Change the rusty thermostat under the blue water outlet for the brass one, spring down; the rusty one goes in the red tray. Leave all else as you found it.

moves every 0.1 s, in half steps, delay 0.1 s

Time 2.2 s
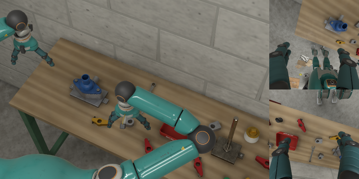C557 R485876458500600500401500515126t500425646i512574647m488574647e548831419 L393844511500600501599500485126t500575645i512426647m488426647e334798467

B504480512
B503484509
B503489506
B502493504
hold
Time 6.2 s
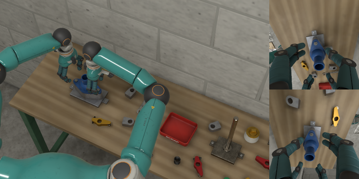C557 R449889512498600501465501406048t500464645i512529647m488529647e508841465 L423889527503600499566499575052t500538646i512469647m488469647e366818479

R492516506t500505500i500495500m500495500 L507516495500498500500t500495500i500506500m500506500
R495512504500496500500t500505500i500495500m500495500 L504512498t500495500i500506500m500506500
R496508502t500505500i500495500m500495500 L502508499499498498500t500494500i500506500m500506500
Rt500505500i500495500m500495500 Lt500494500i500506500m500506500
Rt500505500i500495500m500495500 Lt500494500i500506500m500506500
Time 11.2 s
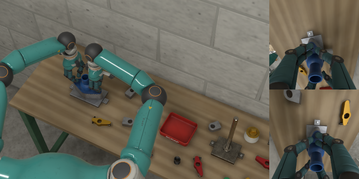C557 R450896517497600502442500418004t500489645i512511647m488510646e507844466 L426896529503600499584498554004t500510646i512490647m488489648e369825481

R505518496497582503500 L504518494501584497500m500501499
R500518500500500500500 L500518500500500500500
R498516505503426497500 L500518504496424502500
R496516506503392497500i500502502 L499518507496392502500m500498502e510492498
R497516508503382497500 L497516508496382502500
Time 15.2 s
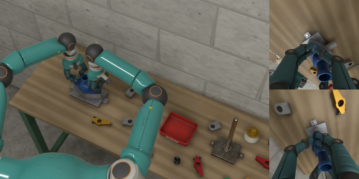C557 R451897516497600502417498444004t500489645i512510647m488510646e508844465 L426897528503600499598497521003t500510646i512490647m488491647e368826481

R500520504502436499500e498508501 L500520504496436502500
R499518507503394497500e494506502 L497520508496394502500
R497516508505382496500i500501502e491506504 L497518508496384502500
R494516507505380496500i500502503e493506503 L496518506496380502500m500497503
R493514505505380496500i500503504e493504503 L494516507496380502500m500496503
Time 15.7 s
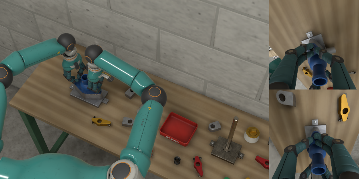C557 R449898516497600502470501405002t500489645i512507644m488510646e506844466 L425898529503600498564499577002t500510646i512490647m488493645e370825481

R494512502503384497500i500504504e494502502 L493514505496382502500
R496506502504402498500i500506505 L495508504497400503500m500495504
R500500504500480500500 L500500504499478503500
R505494507498562501500i500506504 L505492502502562499500m500496504e504494498
R509494505496602502500i500506503 L509494501504604498500m500496503
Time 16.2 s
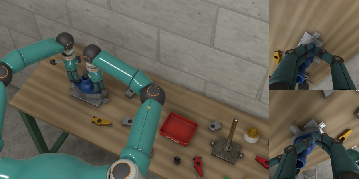C557 R448897517497600501528502404003t500489645i512508647m488510646e506843466 L424897530503600498509502600003t500510646i512490647m488491647e370823480

R511496500497614503500 L510496498504616498500
R510500498497618503500i500500499e509496496 L508500494503616497500m500501499
R508502499496618502500i500497498e507494497 L506502493503616497500m500503498
R506510498494614502500i500497498e507502497 L504510494504614498500m500503498
R506520493495596504500 L502520495504596498500
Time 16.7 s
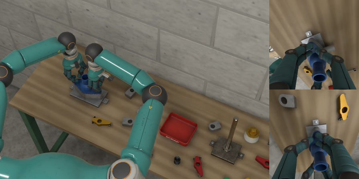C557 R450897517497600502429500429004t500489645i512511648m488510646e508843466 L426897529503600498592498539004t500510646i512490647m488490648e369826481

R502518499500518500500 L502518499500518500500
R498518505501436497500 L500520504498436501500
R497518508503394497500 L497520508496394502500m500498501
R497518508503382497500i500504502 L497518508496382502500m500497502
R496516506505380496500i500504503e494500502 L497518508496380502500m500496503e507490497
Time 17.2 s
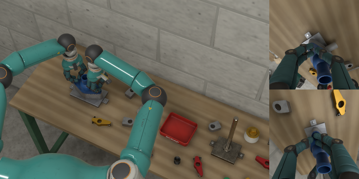C557 R450898516497600502450500414002t500489645i512507644m488510646e507845466 L425898529503600499579499561002t500510646i512490647m488493644e369826481

R493516505505380496500i500505504e497498499 L494516507496380502500m500495504
R494512502504384498500i500505504e496500502 L493512505496384502500
R494508502504402498500i500506504 L493508505496402502500m500495504
R500500504502480499500i500506504 L499500503498480501500
R504490505498562501500i500506504 L504488500502562499500m500498501
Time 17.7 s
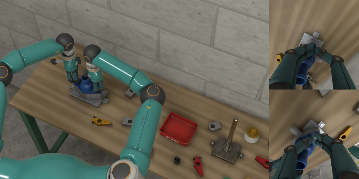C557 R448897516497600502540503408003t500489645i512509646m488510646e506843466 L424898529504600498497502600003t500510646i512491647m488489647e370822480

R502480490496604502500 L503476486504602498500m500499500
R495474478497606503500i500502501e509484496 L498472470504606498500m500501499
R494482481499568503500i500497498 L499480477504568498500m500502499
hold
R500504500498504501500i500497498
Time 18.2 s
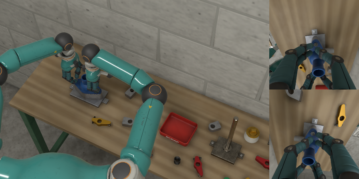C557 R448893513497600503469502405004t500489645i512512648m488510646e507841466 L424893525503600499565499576004t500510646i512490647m488489647e365820479

L501502502498500501500
hold
R500500500
R502502504500508500500 L501504502500508500500
R512514512498548501500 L505516513502546499500
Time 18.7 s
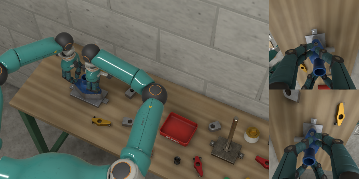C557 R448893514497600502468501405003t500489645i512510647m488510646e507841466 L424893525503600498565499576003t500510646i512490647m488490647e366821480

R520526522496590502500 L512526523504588498500
R519530514494608502500 L511528515504608498500
R510524502496596502500e509508496 L507524501501598497500
R502516499500520500500e504502498 L501518497500522500500
R497518503502436499500e496506502 L497520503498438501500
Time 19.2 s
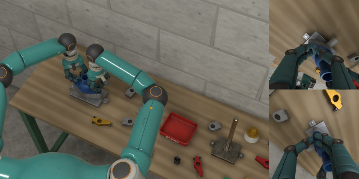C557 R451898516497600502413498452002t500489645i512507645m488510646e508843465 L426898528503600498599497513002t500510646i512490647m488492645e369827481

R496518506503394497500i500503502e494506502 L499518507496396502500
R496516506505384496500i500504503e493506503 L497518508496382502500e508492499
R496516506505380496500i500505504e494506502 L496518506496380502500m500496503e506488498
R493514505505380496500i500506505e494504502 L494516507497380503500m500496504
R494512502503384497500i500506505e496504502 L493514503497382503500m500496504
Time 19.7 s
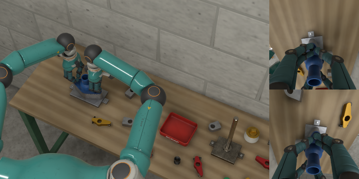C557 R449898516497600502492502400002t500489645i512507644m488510646e506843466 L424898529503600499545500589002t500510646i512490647m488492644e370824480

R494508502504402498500i500507505e498502501 L493508503497402503500m500495505
R500500504500478500500i500507505e500498500 L500502504498478501500m500495504
R507494506496560502500i500507504 L504494505502560499500
R510496504496602502500 L508496499504604498500m500496502
R509498501497614503500 L509496496504616498500
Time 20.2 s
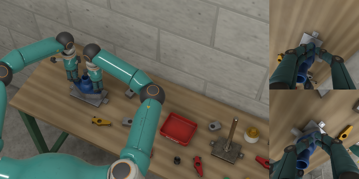C557 R449897517497600501509502400004t500489645i512511648m488510646e506843466 L424897530503600498528501596004t500510646i512490647m488489648e369823480

R507500497497618503500e509496496 L508498494504618498500m500501499
R509502496496618502500i500501500e507494497 L507502495504616498500m500503498
R507510495494614502500i500500499e507502497 L504510494503614497500
R505520496497596503500i500496498e509510496 L503520492501596497500
R502522499500518500500i500497498 L500518500500518500500
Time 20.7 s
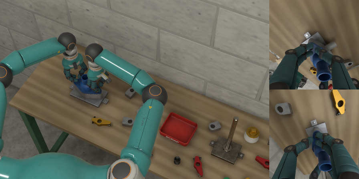C557 R451897516497600502417498444004t500489645i512512648m488510646e508843465 L426897528503600498598497521003t500510646i512490647m488491646e368827481

R499522507501436497500 L500520504498436501500
R498520510503394497500 L499520507496394502500
R498518510505382496500i500501502 L497518508494382502500m500497502
R496516506505380496500e494502502 L497518508496380502500m500496503e508490499
R495516504503382497500i500503503e494500502 L494516507497380503500m500495504
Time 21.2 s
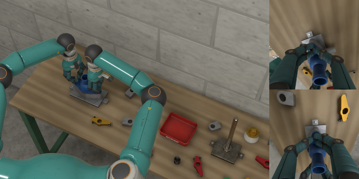C557 R449898516497600502470501405002t500489645i512507644m488510646e506843466 L425898529503600498563499577002t500510646i512490647m488493644e369825481

R495512504503384497500i500504504e496502502 L493514505497382503500m500495504
R495508504504400498500e498502501 L493508505496400502500
R500500504502478499500i500505504e502498499 L498500505498480501500m500495505
R507494506498562501500i500504504 L504494505503562501500m500495504
R510494504497604503500i500504503 L509494501504602498500
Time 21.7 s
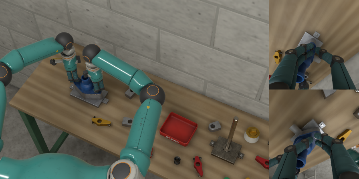C557 R448897517497600502529502404003t500489645i512509647m488510646e506843466 L424897530503600498510501600003t500510646i512490647m488491647e369823480

R510496502497616503500e507496497 L509498496504614498500
R508500499496618502500i500501500e506494498 L507500495504618498500m500499500
R507502497494618502500i500499498e507498497 L507502495504618498500m500502498
R507510495495614504500i500498498e511506495 L506510493503614497500m500503498
R507518495497594503500e511508495 L504518494501596497500
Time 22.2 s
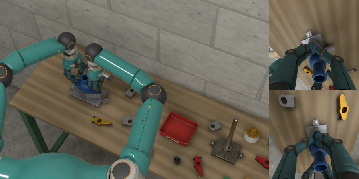C557 R451897517497600501429499429004t500489645i512511648m488510646e508842465 L426897529503600499592498539004t500510646i512490647m488489648e369826481

R502520499500518500500 L499520498500518500500m500501499
R498520505501436497500 L498522505498436501500
R497518508503396497500 L499520507496396502500
R497518508503384497500 L497518508496384502500
R494516507505380496500i500504503e493502503 L497516508496380502500m500497504e506490498
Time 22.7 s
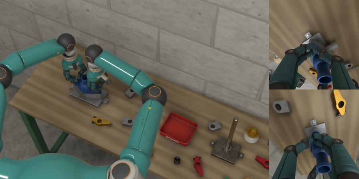C557 R450898516496600502450500414002t500489645i512507644m488510646e507844466 L425898529503600499579498561002t500510646i512490647m488493644e369826481

R493516505505380496500e494500502 L494516507496378502500m500497504e507488497
R494512502505384496500i500505504e496502502 L493514505497382503500m500496504
R496508502504402498500i500506504e497502503 L495510504497402503500m500496504
R500500504500480500500i500506504 L500502504498480501500
R504492505496562502500i500506504 L504492500502562499500
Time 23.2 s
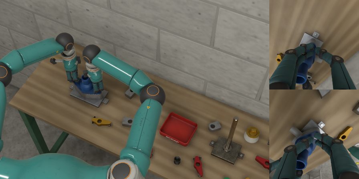C557 R448897516497600502540503408003t500489645i512508646m488510646e506842466 L424897529503600499497502600003t500510646i512490647m488491646e369823480

R501480493497602503500 L503482486504602498500m500496503
R495474478497606503500e511484495 L501474471504606498500m500498501
R494482481498568501500i500498499 L499480477502568499500m500501499
Ri500497498 Lm500502498
Ri500497498 Lm500502498
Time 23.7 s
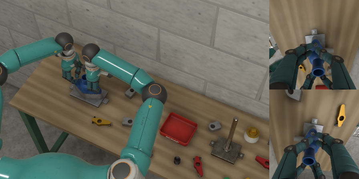C557 R448893513497600502469501405005t500489645i512512648m488510646e507840466 L424893525503600499565499576004t500510646i512490647m488489648e365821480

R501502502
hold
hold
R509514511499548503500 L507514512502548499500
R520526522497596503500 L515526524503596497500
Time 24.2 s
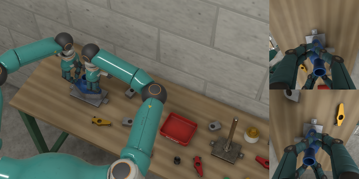C557 R448893514497600502465501406004t500489645i512510647m488510646e507841466 L424893526503600499568499573003t500510646i512490647m488491647e366822480

R520530516494612502500e507512497 L513530516503612497500
R510524502496598502500 L504524500504598498500
R501518497500520500500 L499518498502520499500e503502501
R496520502502436499500i500501501 L497520503498436501500e506496499
R496518506503394497500i500503502 L499518507494394502500m500496503
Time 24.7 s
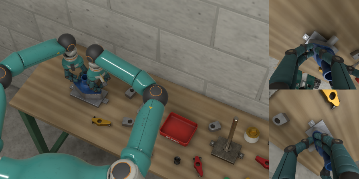C557 R450897516497600502419498441002t500489645i512507645m488510646e508843465 L426898528504600499597497525001t500510646i512490647m488494644e368826481

R497518508505384496500i500504503 L497518508494384502500m500495503
R496516506505380496500i500505503 L494516507497380503500m500495504
R495516504503380497500i500506504e494502502 L493516505497380503500m500494504
R494514502503382497500e494498502 L493514505494382502500
R496508502503400497500i500506505 L493508505496400502500m500493505
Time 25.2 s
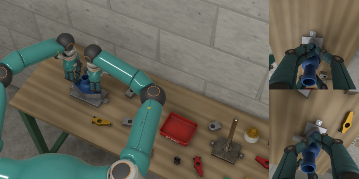C557 R448897516497600502513502401002t500489645i512507644m488510646e506842466 L424898529504600499525500597002t500510646i512490647m488493644e369824480

R502500504502478499500i500507505 L498500505501478502500
R507494506498562501500 L503490503503562501500m500497502
R510496502496602502500i500506503 L506490499502604499500
R508498499497614503500e509494496 L507494497504614498500
R507498497497618503500i500499499e509492496 L507498495504618498500m500501499
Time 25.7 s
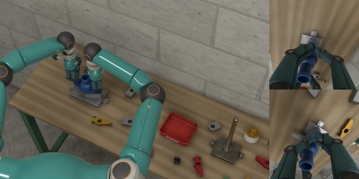C557 R450896517497600502488501401005t500489645i512513649m488510646e507842466 L425896530503600498548500588004t500510646i512490647m488488649e369825481

R505500496495618504500i500498498e504498500 L508502492503618497500m500503499
R507512497494614502500i500497498 L506512493503614497500m500503498
R507520497496596502500 L502518495504596498500e494512502
R502518499500518500500i500499500 L500518500500520500500e504502500
R498520505502436499500 L498520505498436501500
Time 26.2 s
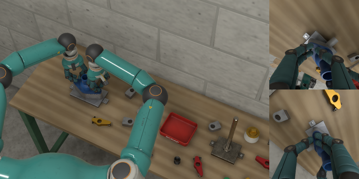C557 R451897516497600502412498452003t500489645i512509646m488510646e508842465 L426897528503600499599497512002t500510646i512490647m488492645e368827481

R496520506503394497500 L499518507496394502500m500498502
R497518508505384496500i500502502e493504503 L497518508496382502500m500497503
R494518507505380496500i500504503e493500503 L497516508496380502500m500496504
R493516505503380497500e494504501 L494516507496380502500
R494512502503382497500i500506504e494506502 L493514505495382504500m500495504
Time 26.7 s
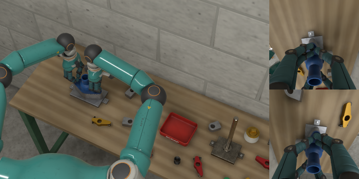C557 R449897516497600502491502400002t500489645i512506644m488510646e506842466 L425898529504600499545500589002t500510646i512490647m488493645e369824480

R494508502504400498500e498502501 L493510505497400503500
R500500504502478499500i500506504 L500502504500478500500m500495504
R505492507498562501500i500507504 L504494505502562499500m500495504
R509494505496604502500i500506504 L509494501502602499500
R512496502497614503500e509496496 L509496496504614498500
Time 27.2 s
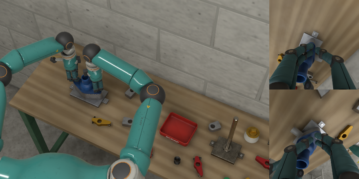C557 R449896517497600502509502400004t500489645i512512648m488510646e506842466 L424896530503600498529501596004t500510646i512490647m488489649e369824480

R510500498497618503500i500499499e509494496 L508500494504618498500m500499500
R507502497495618504500i500498498e506498499 L507502495504618498500m500502498
R507512495495614504500i500497498e508506499 L504512494503614497500
R507518495496596502500i500498499e509508496 L504518494503596497500m500502498
R502518499500518500500 L502520499502518499500
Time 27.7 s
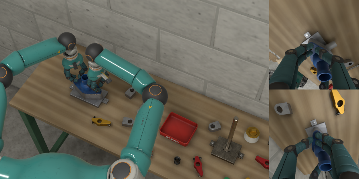C557 R451897516497600502417498444003t500489645i512510647m488510646e508842465 L426897528503600498598497520003t500510646i512490647m488490647e368827481

R498520505501436497500 L498520505498436501500
R497520508503394497500 L497520508496394502500
R495518509503382497500 L497518508494382502500
R494518507503380497500i500504503e493502503 L497518508494378502500m500497503e509490496
R493516505505380496500 L494516507496380502500
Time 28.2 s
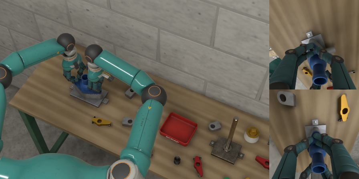C557 R449897516497600501470500405002t500489645i512506644m488510646e506842466 L425898529503600498564499577002t500510646i512490647m488492644e369825481

R494512502505382496500i500506504 L493512505497384503500m500497504
R496508502504402498500 L495508504497402503500m500496505
R500500504500480500500i500506504 L500500504501480502500
R503492503496562502500i500506504e502490499 L504492500502562499500
R501482491496604502500e507482497 L503484486502602499500m500496502
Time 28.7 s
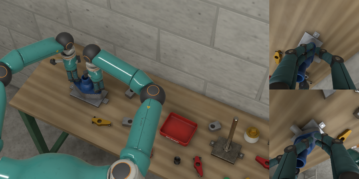C557 R448897517497600502528502404003t500489645i512509647m488510646e506842466 L424897530503600499510501599003t500510646i512490647m488491648e369823480

R495474478497606503500e511484495 L499474472504604498500m500498500
R494480481499568503500i500498498 L499480477504566498500m500501498
Ri500497498 L501494491500524500500m500502498
Ri500497498 L500504500
hold
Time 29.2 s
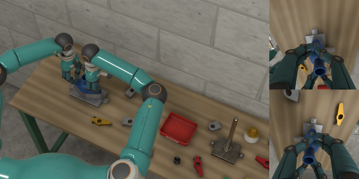C557 R448893514497600502468501405004t500489645i512511647m488510646e507839465 L424893525503600499565499576003t500510646i512490647m488490647e365821480

hold
hold
R512514512498548501500 L508514514501548497500
R522528521496596502500 L515526524503596497500
R520532516494612502500e507512497 L511530515504612498500
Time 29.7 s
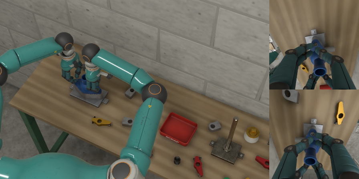C557 R449894515497600502446500416004t500489645i512510647m488510646e508841465 L425895527503600499581498558003t500510646i512490647m488490647e368825481

R510524502497598503500 L505524502504598498500
R502518499500520500500 L500518500500520500500
R497520503501436497500 L497520503496436502500
R496518506503394497500 L499518507496394502500e506492498
R497518508505382496500i500505504 L497518508496382502500m500496503
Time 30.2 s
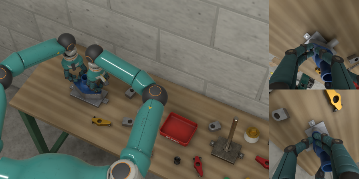C557 R450897516497600502425499434002t500489645i512506644m488510646e507842465 L425897529503600498594498534002t500510646i512490647m488493644e368828481

R494516507505380496500i500506505e493504503 L494516507496380502500
R493516505503380497500i500507505e494502502 L494516507497380503500m500496504
R494514502503384497500i500507505e496502502 L493514505497384503500m500495504
R494508502504402498500i500508505 L495508504496402502500
R500502504500478500500i500508505 L500500504498478501500m500495504
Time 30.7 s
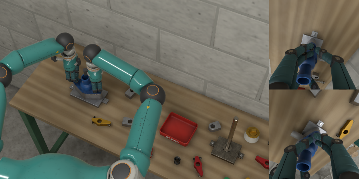C557 R448897516497600502532503405002t500489645i512507645m488510646e506841466 L424897529503600499506501600002t500510646i512490647m488492645e369823480

R504496505498560501500i500508504 L503494503502562499500
R508496503496602502500i500507504 L508494499504604498500
R511498500497614503500e509494496 L509496496504614498500
R510500498497618503500e509492496 L509498496504618498500m500501499
R507502497497618503500i500503501e511498495 L507502495504616498500m500503498
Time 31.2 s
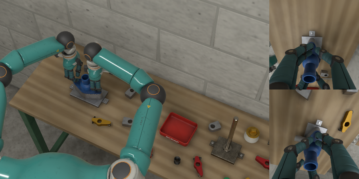C557 R450896517497600502466501406005t500489645i512513649m488510646e507841466 L425896530503600498567499575004t500510646i512490647m488488649e369825481

R507512495495616504500i500498498e510506498 L504514494504614498500
R505518496496596502500i500495497e509508496 L502518495504596498500
R500518500500518500500i500495497e500508500 L501518497500518500500
R497516508502436499500i500496498e494508502 L500520504496436502500
R496514510503394497500e491506504 L499520507496396500500
